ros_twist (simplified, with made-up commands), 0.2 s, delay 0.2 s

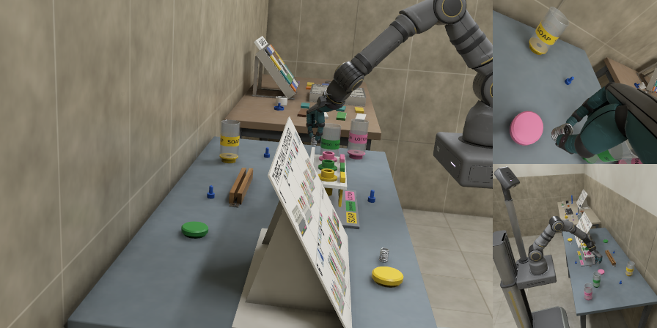R 540 -18 122, 0 0 -100, 55 -83 0, 7, tips 13 24 105, 13 50 105, 5 37 56. Base. Camera 683 1686 539, 3 -96 -29, -100 -5 6

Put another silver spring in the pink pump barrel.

twist: {linear: {x: -0.032, y: 0.198, z: 0.061}, angular: {x: 0.04, y: 0.02, z: 0.65}}
gripper: {position: 0.000}
thumb: {thumb_x: 0.000, thumb_y: 0.000, thumb_z: 0.000}
index: {index_x: 0.000, index_y: 0.000, index_z: 0.000}
middle: {middle_x: 0.000, middle_y: 0.000, middle_z: 0.000}
cmd_vel: {linear: {x: 0.000, y: 0.000}, angular: {z: 0.00}}
